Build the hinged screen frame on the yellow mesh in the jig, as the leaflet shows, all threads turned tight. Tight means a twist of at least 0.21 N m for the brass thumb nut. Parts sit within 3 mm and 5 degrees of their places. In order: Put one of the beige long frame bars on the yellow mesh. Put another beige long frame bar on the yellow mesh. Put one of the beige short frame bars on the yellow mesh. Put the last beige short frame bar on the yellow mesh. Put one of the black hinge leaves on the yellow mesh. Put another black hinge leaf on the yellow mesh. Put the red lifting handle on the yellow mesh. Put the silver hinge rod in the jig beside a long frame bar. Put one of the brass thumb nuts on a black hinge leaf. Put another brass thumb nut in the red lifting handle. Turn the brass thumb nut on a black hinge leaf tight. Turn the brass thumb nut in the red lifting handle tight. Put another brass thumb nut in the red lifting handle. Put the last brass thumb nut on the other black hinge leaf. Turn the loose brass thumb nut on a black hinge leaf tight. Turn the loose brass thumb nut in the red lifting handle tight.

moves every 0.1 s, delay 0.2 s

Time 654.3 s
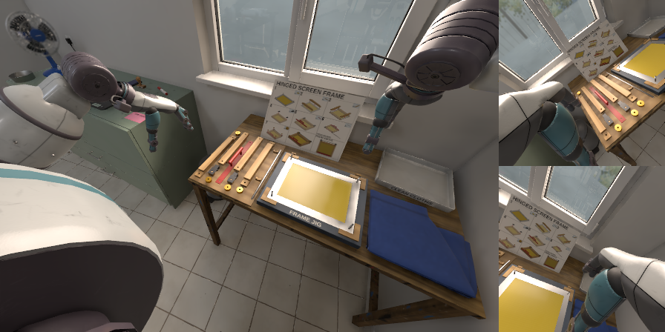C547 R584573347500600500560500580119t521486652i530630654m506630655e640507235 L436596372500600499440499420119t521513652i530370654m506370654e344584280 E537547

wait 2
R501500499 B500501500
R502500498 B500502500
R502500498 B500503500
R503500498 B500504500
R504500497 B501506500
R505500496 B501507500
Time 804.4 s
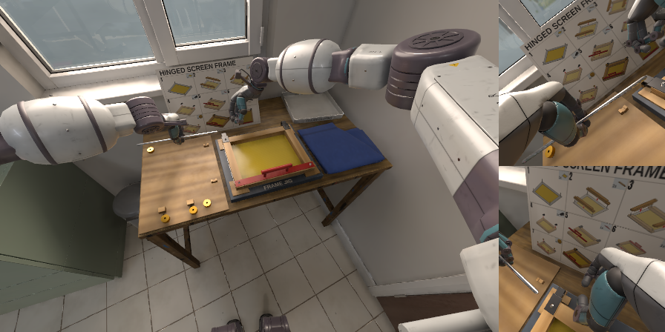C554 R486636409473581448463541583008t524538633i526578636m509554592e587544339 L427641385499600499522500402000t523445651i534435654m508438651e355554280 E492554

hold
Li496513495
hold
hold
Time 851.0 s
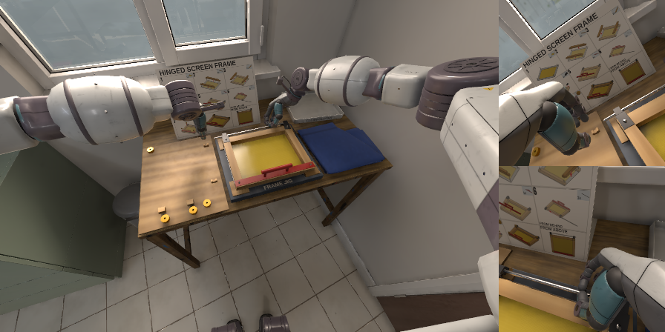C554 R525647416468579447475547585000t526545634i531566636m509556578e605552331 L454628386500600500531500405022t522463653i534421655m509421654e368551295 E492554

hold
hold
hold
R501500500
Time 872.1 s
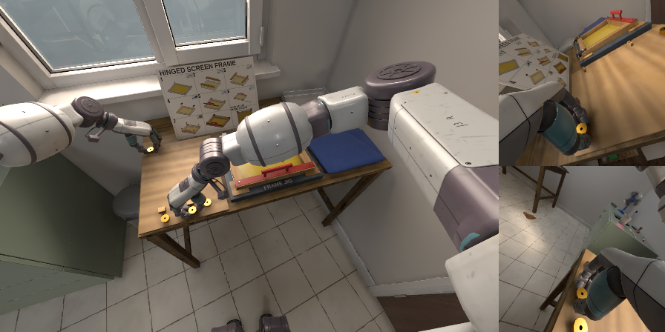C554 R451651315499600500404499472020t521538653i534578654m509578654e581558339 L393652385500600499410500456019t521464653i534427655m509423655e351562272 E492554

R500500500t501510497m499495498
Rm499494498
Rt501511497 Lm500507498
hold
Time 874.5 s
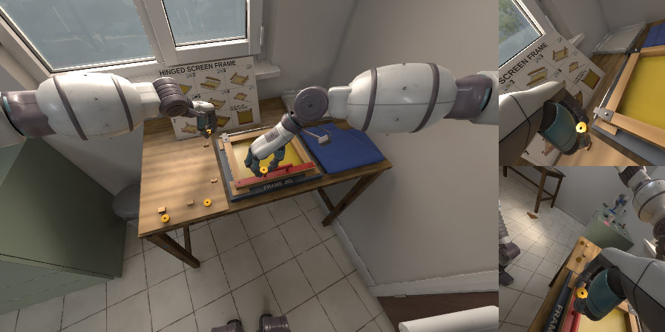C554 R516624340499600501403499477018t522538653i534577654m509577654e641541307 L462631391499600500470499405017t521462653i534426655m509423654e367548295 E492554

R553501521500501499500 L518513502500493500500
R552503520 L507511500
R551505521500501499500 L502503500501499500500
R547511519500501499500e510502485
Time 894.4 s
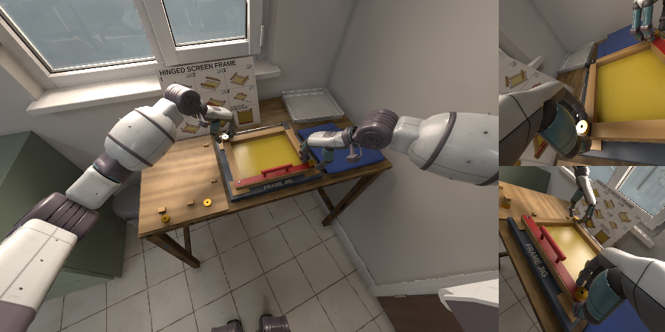C554 R562638358501600500425500566034t521530653i534585654m509586655e665555269 L476639391500600499431500428035t521469653i534415655m509414655e390608285 E492554

R500500502499467501500 L501500500500468501500
R500500501499464500500 L501500500500464501500
R500500501500461500500 L502500500500461500500
R499500501499456500500t500504500i500497500m500496500 L502500500501456501500t500497501i500504500m500504500
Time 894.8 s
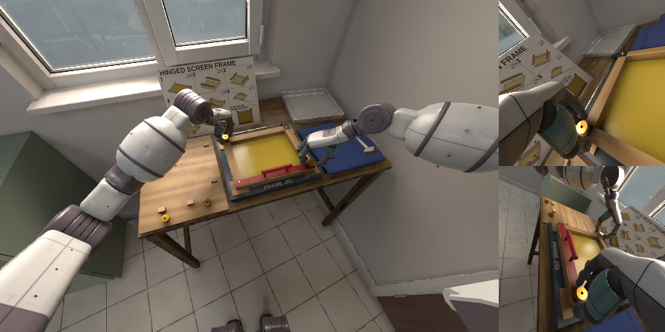C554 R562638358500600500404500527035t521530653i534585654m509586655e662558274 L476639391500600499469500405035t521470653i534415655m509414655e396615281 E492554

R499500502499450500500t500505500i500495500m500495500 L501500501500449501500t500496501i500505500m500506500
R498500502499445499500m500495500 L502500501500444501500t500496500i500505500m500506500
R499501502499443499500t500504500i500495500m500495500e462513547 L502500501500442502500t500494500i500505500m500505500e564505520
R499500501499455499500t500503500i500496500 L502500500500455502500t500496499i499502500m500502499
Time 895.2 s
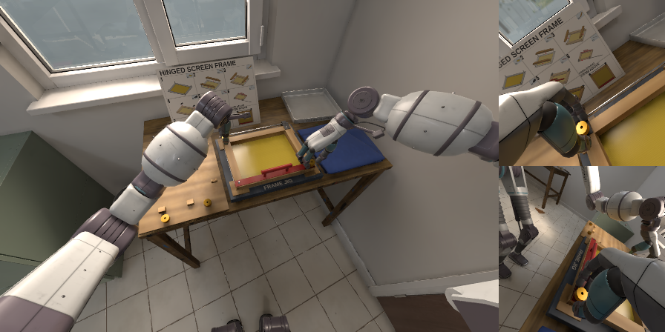C554 R562638358499600501406500466029t521533653i534583654m509583655e654565286 L476639392502600499531499405030t521467654i534418655m509417655e411623283 E492554

R499499501499477498500t500503500 L501500500500477502500t501493498i499502499m499502498
R499499500499493498500t500500499i499499499m500499499 L500500499500493502500m499502498
Rt500505499i499497499m500497499 L499499499t500492498i500503499m500505499
R500500500t501508498i499495499m500495498 Lt500492498i500504499
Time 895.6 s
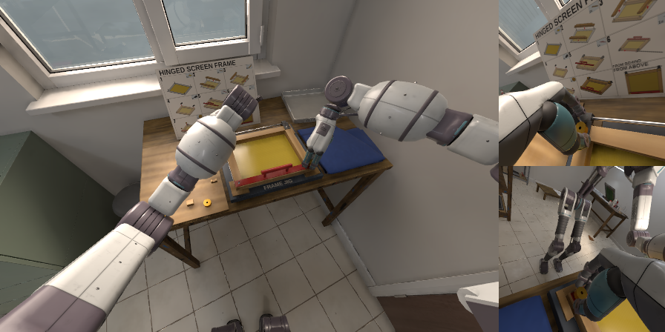C554 R561638358499600501443500418021t522538653i534579655m509578655e642569299 L477639391501600500580499440021t522463653i533422654m509421654e431624289 E492554

Rt501513497i499493498m500493497 Lt499491498m500506499
Ri499493498 Lt499490498
Rt501512497i499492498m499492498 Lt499489497i499503499
R500500500500503500500t501510497i499493498m499493498 L500500500500503500500
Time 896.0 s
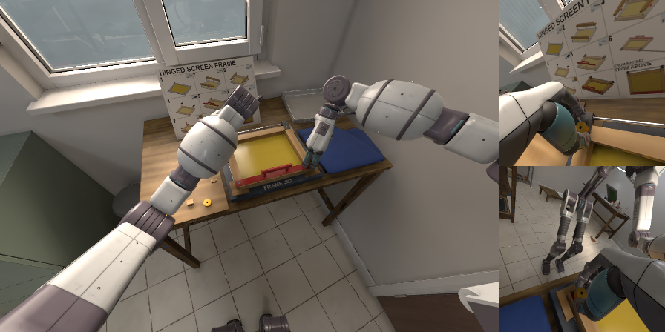C554 R561638359500600500443500418017t522540652i534578654m509577654e642569299 L476639391500600500581500441019t522463653i533424654m509423654e431624289 E492554

R501500499500520500500m499494498 L500500500500520500500
R501500499500539500500t501508498i499494498m500496498e525492472 L499500500500538500500e455499486
R502500499500549500500t501507499i499495499m500497499 L498500499500548500500
R502500499501551500500t501506499i499496499 L498500499501551499500
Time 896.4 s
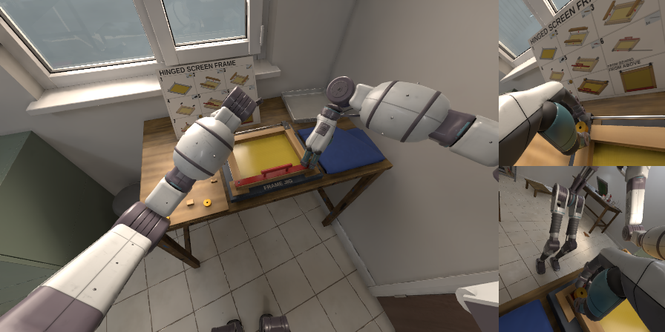C554 R561638358500600500429500430017t521540652i534577654m508576654e644569297 L477639391500600500568500427019t522462653i533424653m509422654e428624288 E492554

R502501499501551500500 L498500499501551498500e447488485
R501501498501549501500t501505499i499496499m500497499 L498500499500549498500
R501501498501544501500t501504499i499497499 L498500500500544499500
R501501499501538501500t502503499m500498499 L498500501500538498500
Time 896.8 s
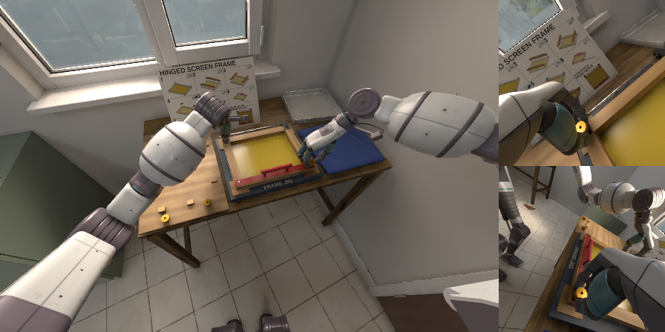C554 R562638359502600499400501495017t521539653i534578654m508577654e656564283 L476639392499600500503500400019t522462653i533423654m509422655e407621283 E492554

R501501499501534501500t502502499 L498500501500534498500
R501501499501532501500e510487484 L498500501500532498500
R500501498501531500500t501504499i499496499 L498500501500531499500
R500501498501531500500t501507499i499495499m500496499e505504487 L498500501500530499500
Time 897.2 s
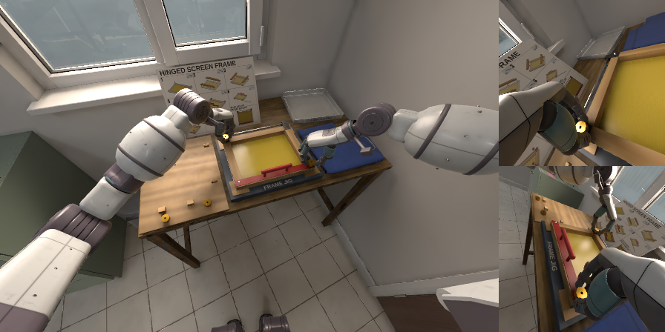C554 R562638358500600499414500552018t522539652i534578654m508577654e664557271 L476639391499600500446500416019t522462653i533423654m509422655e393612283 E492554

R500501498501532500500t501509498i499494499m500495499e502514488 L499500501500531499500t498490497i500504499
R501501498501533500500 L499500501499532500500
R500501499501534499500t501506498m500496498 L499500501499533500500i500505499m500506497
R499501500500537499500t501504499i499495498m500496498 L500500501499537500500
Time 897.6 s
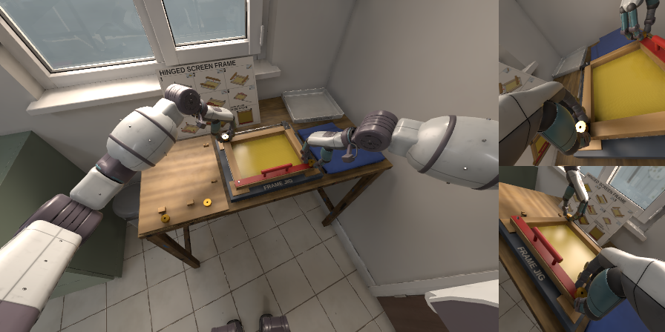C554 R561638358500600500441500581017t521540652i534578655m508577655e665559267 L476639391500600501418500443019t522461653i533423654m509422655e391608286 E492554

R499501500500542499500t501503500i499496499m500497499 L500500501500542500500
R499501499501546499500t501502500i499498500m500499500 L500499502500546500500t499495499i499502499m500504499
R499501499501549499500t500501500i500500501m500500501 L501499502499549500500t501500500i500499500m500500501
R499501500500538498500t500500499i500501500m500501500 L501499502499538500500
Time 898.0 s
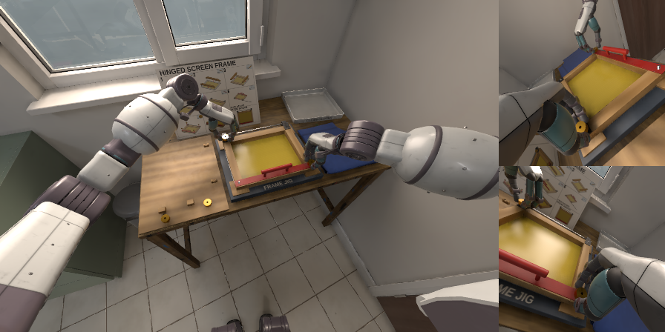C554 R561638358499600499493501600018t521539653i534578655m508577654e662566269 L476639391500600501400500496018t522461652i534424654m509422654e396601295 E492554

R499501500500518498500 Lt500501500i500499500m500499500
R500500500500491498500t500499500i500501500m500501500e504491498 L500499500499491501500i500499500
R501499499500466499500i500502500m500502500 L500499498499467501500t499501500i500499500m500498500
R502498499500454500500t500496500i500505500m500506500 L499499498500455500500t499504500i500495500m500495500
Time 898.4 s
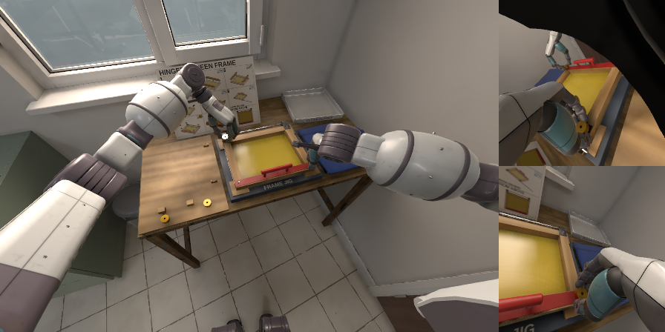C554 R561639357499600500533500594021t521537652i534579655m508578655e654578276 L476639391501600500406501535022t523464653i534422654m509421655e406594304 E492554

R502500499500455501500t500493500i500506500m500507500 L500500498500455499500t499506500i500493500m500494500e474528465
R501500501500458501500 L501500499501458499500e492538466
R501500501500462501500t500497501 L500502500501462499500i500497501e504540468
R501499502500466502500 L500502500500466499500
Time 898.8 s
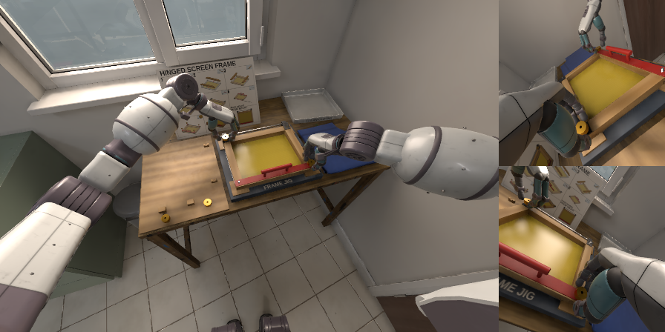C554 R561638358501600500474500596032t521532653i534585655m509584655e662566269 L476639392500600500403499476032t522468653i534416654m509415655e397602295 E492554

R502499501499468502500e503485501 L500499500500468500500
R501500500499469501500 L500500499501469500500
R501499502500469501500 L500500499501469500500
R500500501500468501500 L501500500501469500500
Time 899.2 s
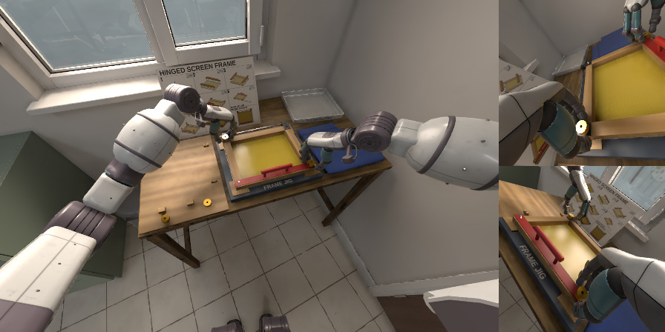C554 R562638357501600500431501572035t521531654i534586655m509586655e665559267 L476639391500600499426500433035t522469653i534414655m509414655e397614284 E492554

R500500502499468501500 L501500500500469500500
R499500501499467501500 L502500500500468501500
R499499501499463501500 L501500500500463501500
R499500501499460500500 L502500500500460501500
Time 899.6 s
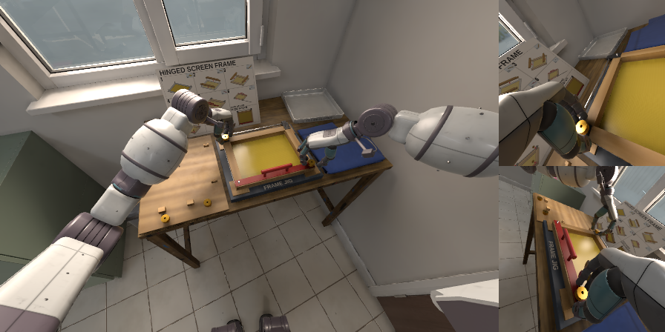C554 R562638358500600501404500529035t521531654i534586655m509586655e662561272 L476639391501600500468500405035t522470653i534414655m509414655e402622279 E492554

R500500502499455500500t500505500i499494500m501496500 L502501500500455501500t500497501i500505500m500504500
R499500502499448500500t500507500i499492500m501494500 L502500500500449501500t500496501i500506500m500506500
R499500502499444500500 L502501500499445501500t500495500i500506500m500506500
R498500502499443499500t500501499i500497499m500499499e462514546 L502500501499443502500t500494500i500505500m500505500e562499520
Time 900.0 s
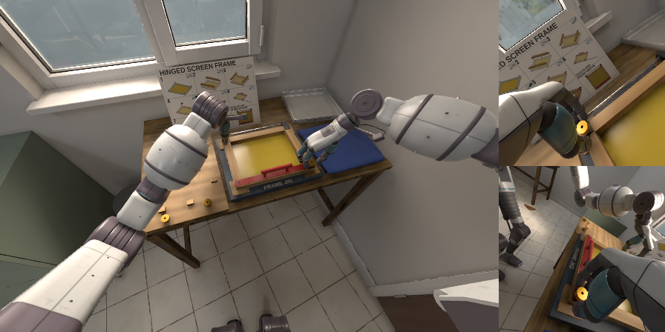C554 R562638358499600501406500466027t521534654i533581655m509582655e653569285 L476639391502600500532500405030t522468654i534418655m509417655e419628280 E492554

R499500501499455498500t501504499i500496499m499498499 L502500500500455502500t500496499i500502499m500502499
R499499501499476498500t501508498i500495498m499496498 L502500499500477502500t500491497i499505498m499504498
Rt501513497i499492498m500494498 L500500499499493502500t501489497i499505498m499505498
Lt501489497i499505499
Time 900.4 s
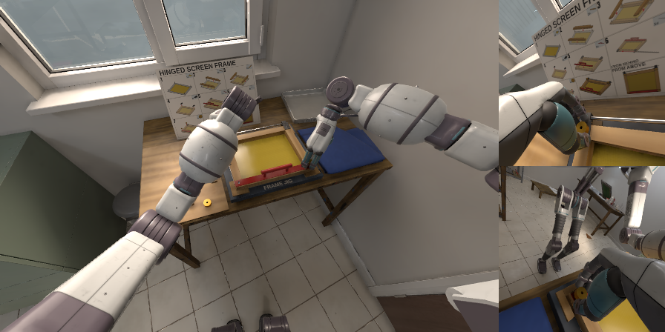C554 R561638358499600501441500419021t521538653i534579655m509580654e643573296 L476639391502600501579499439021t521463653i534422654m509421654e436628284 E492554

Rt501508497i499494498m500497499 Lt502487496i499507498m500505498
Rt501507498i499495499m500498500
R500499499 Lt501488497
Ri499496499
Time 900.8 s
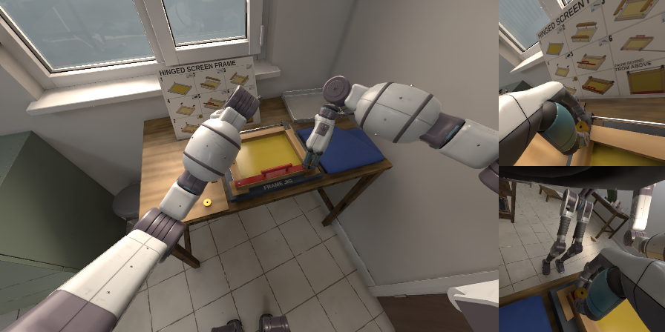C554 R561638358500600500443500418019t521538653i534578655m509579654e641573298 L476639391500600500581500441018t521461652i534423654m509423654e439628286 E492554

Rt500506498m500499499
R500499498 Lt501489498i499506499m500504499
Rt500506499 Lt501494499i499504500m500502500
Rt501507499 Li499503500
Rt502510498i500496499m500498500 Lt501495498i499502499m500501499
Rt502509498 Lt501497499i499502499m500500499
R500499499500503500500t502510497m500498499 L500500499500503500500t501498500i500501500
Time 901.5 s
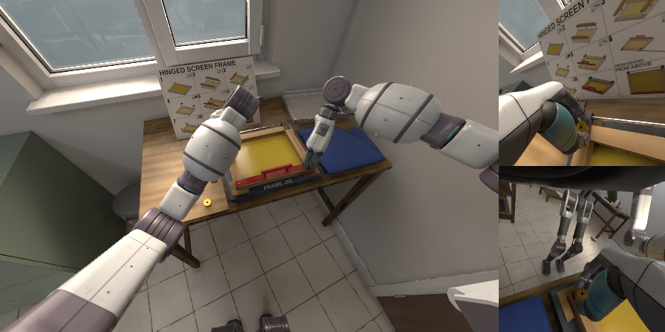C554 R561638358500600500443500418020t521538653i533577655m509579654e641573298 L476639391500600500581500441019t521462653i534423655m509423654e439628286 E492554

R500499499500520500500t501512497i499494498m500496499 L500500499500520500500t501497499i500502499
R500499499500539500500t501511498e526492472 L499500499500539500500t501494499i499503499m500501500e456503486
R500499498501549500500t502510498i499495499 L498500499500548500500m500502500
R501499498501551500500t502509498m499497499 L498500499500550499500t500492498i499503499m500503499
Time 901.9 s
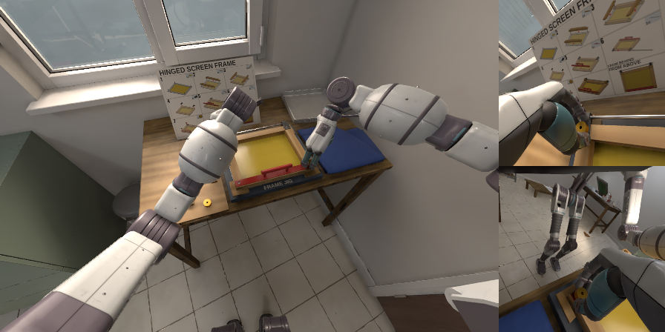C554 R561638358501600500423500436019t520538653i534577654m509579654e646572293 L476639391499600500562500421019t522462653i534424654m509422654e430629283 E492554

R501499499501551501500t503508498i499497499 L498500499500551498500t499491498i500504499m500503499e446490487
R501499499501550501500t502506498i500498499m500497499 L498500499500550498500
R500499499501544501500t502504499m500497499 L498500500501544498500t498492498
R500500499501539501500 L498500500501538498500t498493498
